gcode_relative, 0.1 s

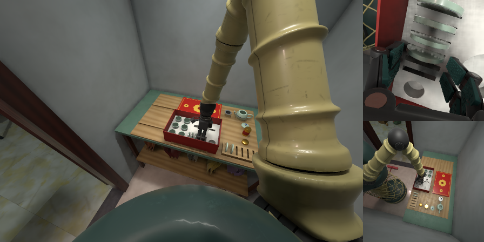R 553 -262 89, -15 9 -98, 83 -52 -18, 73. Base. Head -14 47. Camera 129 -21 733, 67 -17 -73, -25 -97 0

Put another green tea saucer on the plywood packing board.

G91 G1 X-0.1 Y0.0 Z-1.6
